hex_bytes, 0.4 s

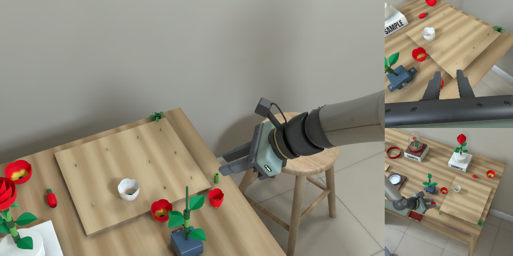R 80 743 668, -74 65 18, 24 0 97, 28. Base. Camera 849, 1 69 72, 100 -1 0

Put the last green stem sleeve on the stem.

6A595A9EC5F88059AFBED800800800
